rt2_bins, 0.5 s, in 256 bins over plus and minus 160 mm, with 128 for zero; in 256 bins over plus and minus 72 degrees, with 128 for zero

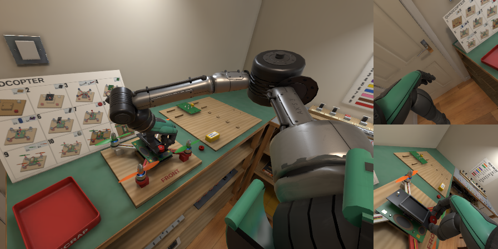R 443 -313 965, -1 -8 -100, 3 -100 8, 16, tips 16 31 124, 24 62 125, 6 62 125, -10 40 59, -21 39 53. L 432 286 1086, 1 0 -100, -100 1 -1, 96, tips 15 12 123, 21 -106 124, 4 -106 125, -13 -107 122, -28 -104 102. Base. Head -46 26. Camera 127 -66 1304, 56 -64 -52, -71 -70 10

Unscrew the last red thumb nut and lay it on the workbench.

0 127 128 128 128 128 175 253 127 129 128 128 129 128 128 128 128 128 129 127 128 129 127 128 128 128 128 128 128 0 128 128 128 128 128 128 128 128 128 128 128 128 128 128 128 128 128 128 128 128
